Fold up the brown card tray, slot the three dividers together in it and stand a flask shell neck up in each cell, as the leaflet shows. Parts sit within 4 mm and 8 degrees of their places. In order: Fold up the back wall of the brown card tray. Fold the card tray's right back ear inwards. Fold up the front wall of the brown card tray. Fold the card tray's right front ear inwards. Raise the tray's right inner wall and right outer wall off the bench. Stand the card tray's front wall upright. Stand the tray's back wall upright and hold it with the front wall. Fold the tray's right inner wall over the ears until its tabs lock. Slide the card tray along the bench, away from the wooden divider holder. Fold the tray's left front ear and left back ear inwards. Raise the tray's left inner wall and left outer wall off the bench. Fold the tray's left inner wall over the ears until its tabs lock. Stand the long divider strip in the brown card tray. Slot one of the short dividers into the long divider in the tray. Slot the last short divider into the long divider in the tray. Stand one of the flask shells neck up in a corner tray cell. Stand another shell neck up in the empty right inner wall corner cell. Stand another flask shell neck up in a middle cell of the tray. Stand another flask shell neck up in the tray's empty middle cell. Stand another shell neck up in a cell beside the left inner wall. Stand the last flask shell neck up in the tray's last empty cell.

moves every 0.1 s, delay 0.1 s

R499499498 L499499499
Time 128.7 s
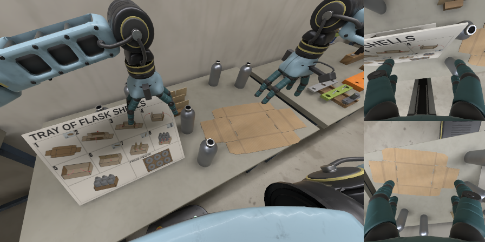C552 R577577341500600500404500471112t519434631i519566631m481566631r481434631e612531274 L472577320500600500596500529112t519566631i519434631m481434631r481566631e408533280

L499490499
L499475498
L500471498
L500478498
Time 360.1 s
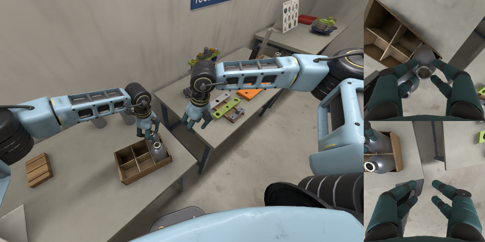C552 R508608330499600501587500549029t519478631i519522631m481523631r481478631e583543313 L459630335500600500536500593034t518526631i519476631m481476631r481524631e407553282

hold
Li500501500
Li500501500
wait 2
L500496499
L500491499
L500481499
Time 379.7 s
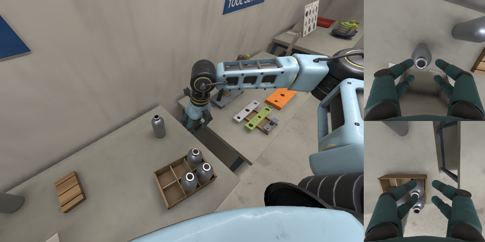C552 R508608330500600501587500549029t519478631i519522631m481523631r481478631e583543314 L309619224502600501560498580041t519528631i519472631m481471631r481528631e377560189

L500499498
hold
hold
hold
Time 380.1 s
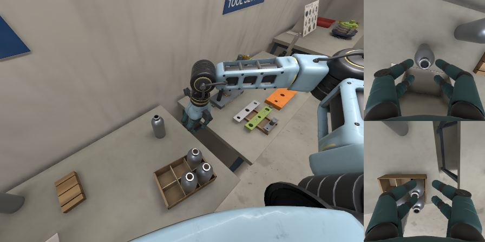C552 R508608330500600501587500549029t519478631i519522631m481523631r481478631e583543314 L308619224500600500560500580041t519529631i519472631m481471631r481528631e376559189

hold
hold
L502499500
L503499500
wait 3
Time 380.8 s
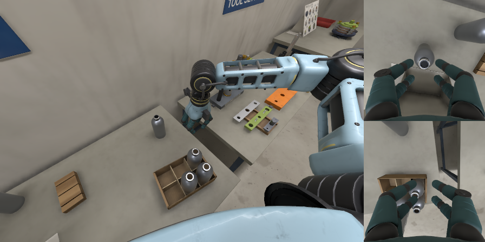C552 R508608330500600501587500549029t519478631i519522631m481523631r481478631e583543314 L308619224500600500560500580041t519529631i519472631m481471631r481528631e377559189

L503507499t500496500i500504500m500503500r500497500
L504515499t500495500i500505500m500505500r500495500
L504523498t500495500i500505500
L503526498t500495500i500505500m500505500r500495500
L502522499t500495500i500505500m500505500r500495500
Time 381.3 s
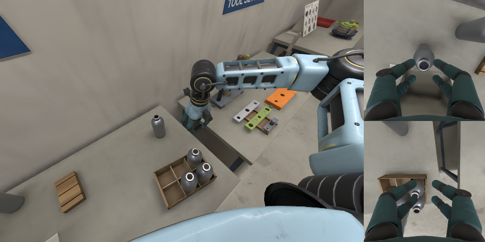C552 R508608330500600501587500549029t519478631i519522631m481523631r481478631e583543314 L309623224500600500560500580032t519524631i519476631m481475631r481525631e377560189

L501516499t500495500i500505500m500505500r500495500
L501509499t500495500i500505500m500505500r500495500
Lt500495500i500505500m500505500r500495500
Lt500495500i500505500m500505500r500495500
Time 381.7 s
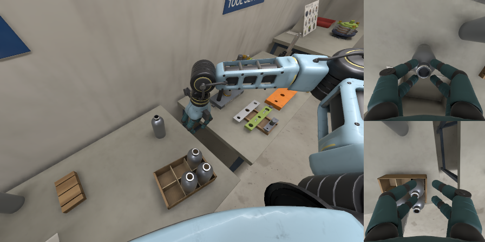C552 R508608330500600501587500549029t519478631i519522631m481523631r481478631e583543314 L309630223500600500560500580021t519518631i519481631m481480631r481519631e376560190

Lt500495500i500505500m500505500r500495500
Lt500495500i500505500m500505500r500495500
Lt500495500i500505500m500505500r500495500
Lt500495500i500505500m500505500r500495500
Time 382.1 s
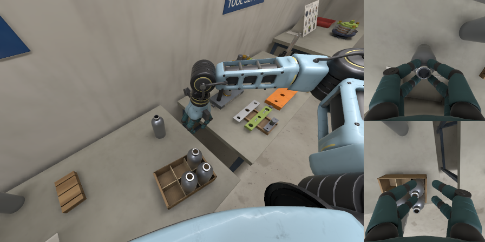C552 R508608330500600501587500549029t519478631i519522631m481523631r481478631e583543314 L309630223500600500560500580009t519512631i519487631m481486631r481514631e376560190

Lt500495500i500505500m500505500r500495500
Lt500495500i500500499m500505500r500495500
Li500499500m500505500r500495500
Lt500498499i500502499m500501499r500499499
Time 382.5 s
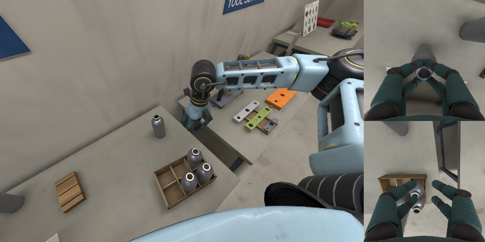C552 R508608330500600501587500549029t519478631i519522631m481523631r481478631e583543314 L309630223500600500560500580000t519507632i519490631m481491631r481509631e376560190

Lt500494497i500510497m500508496r500493497
Lt500492496i500515495m500512494r500489495
Lt499491496i500515494m500513494r500489495
R507500501 L501496500i500514494m500513494r500489495
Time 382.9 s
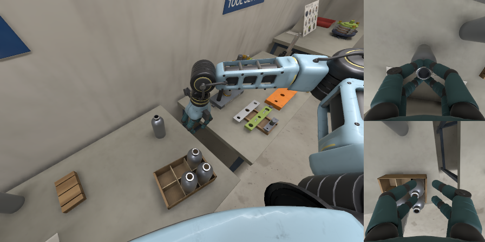C552 R508608330500600501587500549029t519478631i519522631m481523631r481478631e583543314 L309630223500600500560500580000t519505631i519492631m481492631r481506630e376560190

R516500504 L501490499t499491496i500515493m500514494r500488494
R525500506 L514486508t499490495i500516492m500515493r500487493e504505492
R530499507 L536483522r500486493e511506481
R526499506 L557483536e516508475
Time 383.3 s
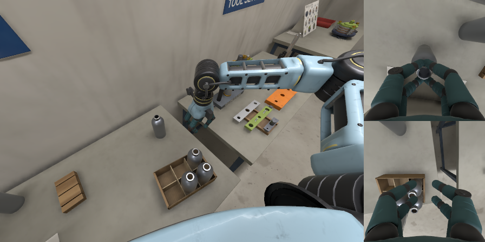C552 R512608331500600501587500549029t519478631i519522631m481523631r481478631e587544312 L310628224500600500560500580000t519504631i519493631m481494630r481505630e377560189

L570482543e516508477
R508500501 L574483545
L575484545
L576485543e505501493
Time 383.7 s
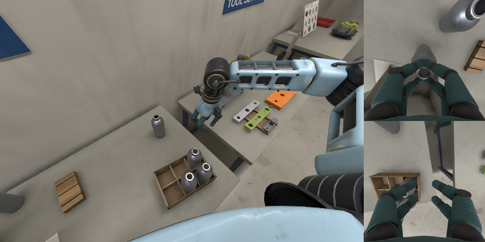C552 R517608333499600501587500549029t519478631i519522631m481523631r481478631e590544310 L328623236499600500560501580000t519504631i519493631m481494630r481505630e381563181

L578484542e500500500
L579483541e496500505
L579483541e491497511
L580484540e486495520
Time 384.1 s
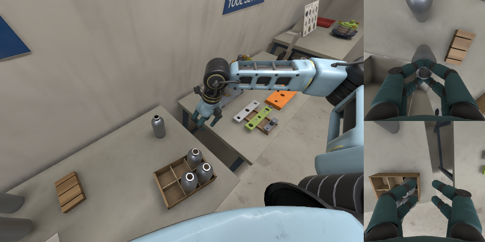C552 R518608333500600501587500549029t519478631i519522631m481523631r481478631e591544309 L352619250499600499560501580000t519504631i519493631m481494630r481505630e383563180

L580485539e482492526
L580485537e479489534
L581485535e476483543
L581484534e475477554
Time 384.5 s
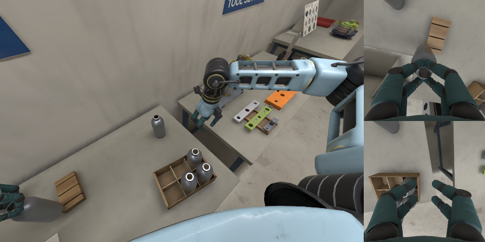C552 R518608333500600501587500549029t519478631i519522631m481523631r481478631e590544309 L377614263499600500560501580000t519504631i519493631m481494630r481505630e378561187

L582485533
L583485532
L583485532e489463585
L584485530e498462590
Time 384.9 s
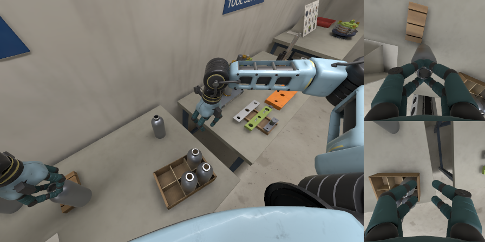C552 R518608333500600501587500549029t519478631i519522631m481523631r481478631e590544309 L403609275498600500560501580000t519504631i519493631m481494630r481505630e370552206

L583485529e511461594
L584484527e524464594
L585484526e536467591
L586484525e545472585
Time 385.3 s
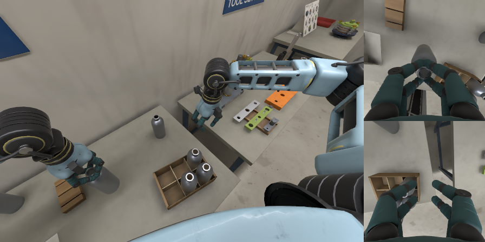C552 R518608333500600501587500549029t519478631i519522631m481523631r481478631e590544309 L429604285498600500560501580000t519504631i519493631m481494630r481505630e371540236

L586485524e554477578
L586485523e561481570
L586485522e567484561
L587485520
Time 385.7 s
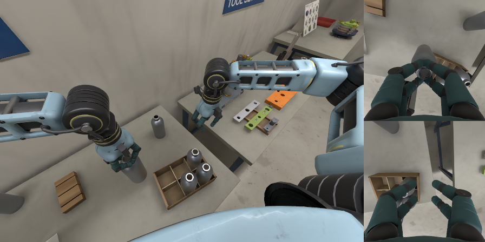C552 R518608333500600501587500549029t519478631i519522631m481523631r481478631e590544309 L455600293498600500560501580000t519504631i519493631m481494630r481505630e387531263

L587485519
L578489516
L562496512
L541502506
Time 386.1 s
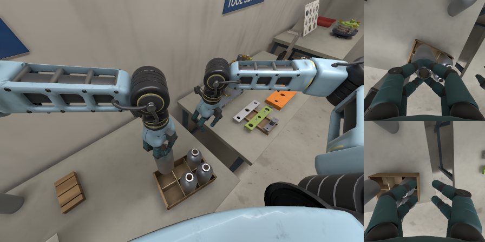C552 R518608333500600501587500549029t519478631i519522631m481523631r481478631e590544309 L482595300498600499560502580000t519504631i519493631m481494630r481505630e411528279

L521503502
L508501500
hold
hold
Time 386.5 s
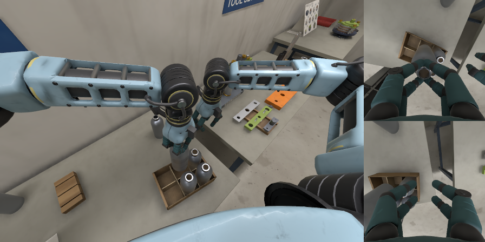C552 R517608333499600501587500549029t519478631i519522631m481523631r481478631e590544309 L492596302499600500560501580000t519504631i519493631m481494630r481505630e420529282

hold
hold
hold
L498499498
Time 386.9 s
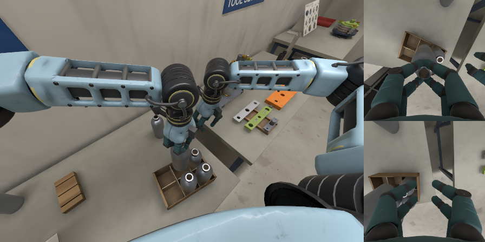C552 R517608333499600501587500549029t519478631i519522631m481523631r481478631e590544309 L493596302500600500560500580000t519504631i519493631m481494630r481505630e420529282

R498499499 L497500498
hold
hold
hold
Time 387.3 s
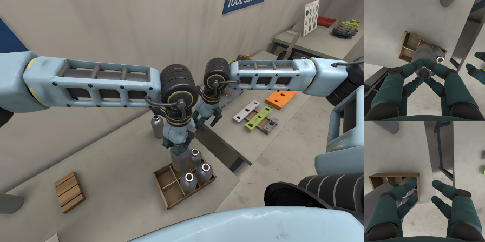C552 R517608333499600501587500549029t519478631i519522631m481523631r481478631e590544309 L492596302500600500560500580000t519504631i519493631m481494630r481505630e419529282

hold
L499511499
L499524499
L499534499
L499536499
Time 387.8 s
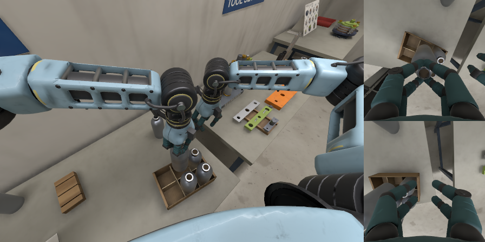C552 R517608333499600501587500549029t519478631i519522631m481523631r481478631e590544309 L492599302500600500560500580000t519504631i519493631m481494630r481505630e420530283

L499531498
L499524498
L498515500
L497507503
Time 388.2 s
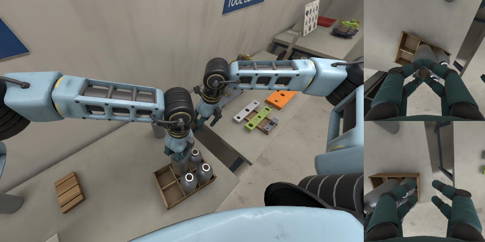C552 R517608333499600501587500549029t519478631i519522631m481523631r481478631e590544309 L492610302500600500560501580000t519504631i519493631m481494630r481505630e421535284

L497503503
L497502502
L499504500
L499506498
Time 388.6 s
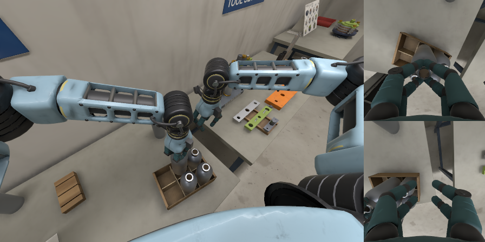C552 R517608333499600501587500549029t519478631i519522631m481523631r481478631e590544309 L491612303500600500560500580000t519504631i519493631m481494630r481505630e420536285

L500505498t500490495
hold
hold
hold
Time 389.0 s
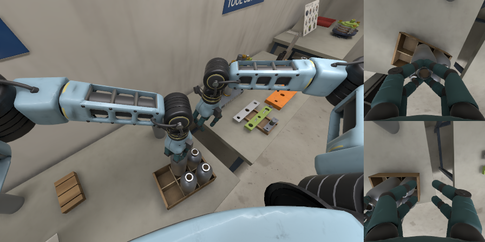C552 R517608333499600501587500549029t519478631i519522631m481523631r481478631e590544309 L492614303500600500560500580000t519504631i519493631m481494630r481505630e420537285

L498497499
L498492499
L499486499
L499482498
